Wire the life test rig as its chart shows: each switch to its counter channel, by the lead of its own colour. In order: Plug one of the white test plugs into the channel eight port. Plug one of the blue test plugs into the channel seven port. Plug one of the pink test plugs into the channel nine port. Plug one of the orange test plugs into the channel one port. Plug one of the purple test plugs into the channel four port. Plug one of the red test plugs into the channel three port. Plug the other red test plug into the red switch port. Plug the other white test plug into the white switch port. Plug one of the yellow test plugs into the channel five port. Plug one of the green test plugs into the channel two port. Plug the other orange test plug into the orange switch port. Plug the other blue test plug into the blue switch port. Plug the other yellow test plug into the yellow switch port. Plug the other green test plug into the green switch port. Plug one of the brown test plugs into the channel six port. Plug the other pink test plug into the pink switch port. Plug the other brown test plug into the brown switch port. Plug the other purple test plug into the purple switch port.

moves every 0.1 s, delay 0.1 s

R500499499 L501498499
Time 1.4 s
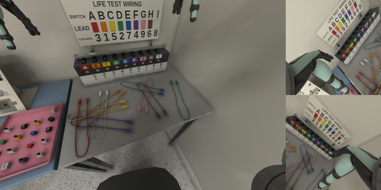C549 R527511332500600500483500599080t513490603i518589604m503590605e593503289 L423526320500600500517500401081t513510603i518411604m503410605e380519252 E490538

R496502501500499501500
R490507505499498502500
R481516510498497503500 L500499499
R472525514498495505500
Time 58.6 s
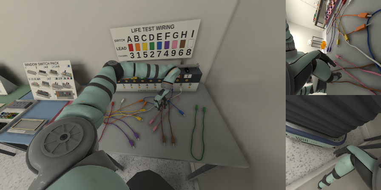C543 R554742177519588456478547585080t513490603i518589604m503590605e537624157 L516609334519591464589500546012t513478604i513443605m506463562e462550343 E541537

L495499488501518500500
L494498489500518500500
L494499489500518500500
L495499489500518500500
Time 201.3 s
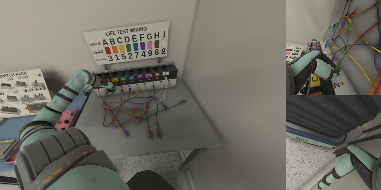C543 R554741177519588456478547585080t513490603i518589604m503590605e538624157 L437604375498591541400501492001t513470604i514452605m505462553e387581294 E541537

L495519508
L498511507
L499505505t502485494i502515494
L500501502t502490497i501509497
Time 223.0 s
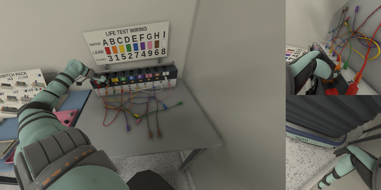C543 R554741177519588456478547585080t513490603i518589604m503590605e538624157 L427597385506594534401502512003t516472604i513449607m506462552e389566305 E541537

Lt498509500i499491498m500502503
Lt498509501i500490499m500501506
Lt498505501i500494499m500501504
Lt498501501i500499500m500499506
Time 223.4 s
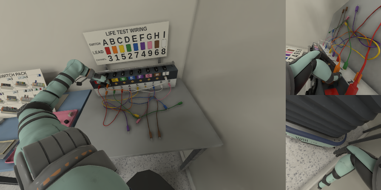C543 R554741177519588456478547585080t513490603i518589604m503590605e538624157 L427598385506594534401502512014t514479604i513441605m506464556e389566305 E541537

L501493496i500502500m500500505
L502484490
L505477480
L510475470500501500500m499500501
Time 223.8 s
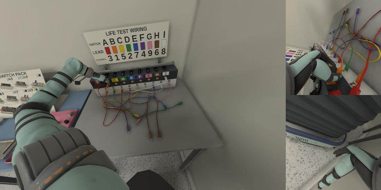C543 R554741177519588456478547585080t513490603i518589604m503590605e538624157 L427593382506594534401502512014t513479605i513442605m506464561e388565304 E541537

L520479467501502500500
L532488470502504500500
L540495476502505499500
L544499481502506499500
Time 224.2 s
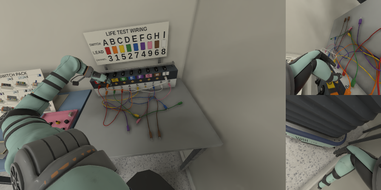C543 R554741177519588456478547585080t513490603i518589604m503590605e538624157 L438587369506593536401501515014t513479605i513442605m505464562e384565297 E541537

L546500483502507499500e504499508
L547500483503507499500e504496509
L547500483503507499500e506498512
L546500482503507499500e508496515
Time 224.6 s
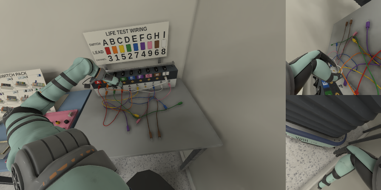C543 R554742177519588456478547585080t513490603i518589604m503590605e538624157 L457587362510591539403500524014t513479605i513442605m505464562e385564299 E541537

L546500483503507498500
L546500483503506498500
L546500483503506498500
L546500482503507498500
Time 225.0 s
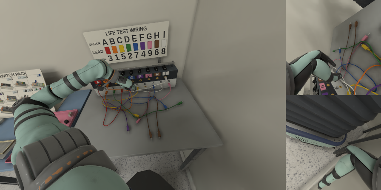C543 R554741177519588456478547585080t513490603i518589604m503590605e537624157 L477588355515589542406500533014t513479605i513442605m505464562e389561307 E541537

L546500482503507498500
L546500482503507498500
L537500486503505498500
L522499491502503498500
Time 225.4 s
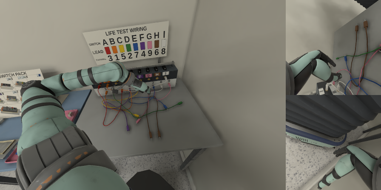C543 R554741177519588456478547585080t513490603i518589604m503590605e537624157 L497589348520587544409500542014t513479605i513442605m505464562e397550317 E541537

L510498496
L503498498
hold
hold
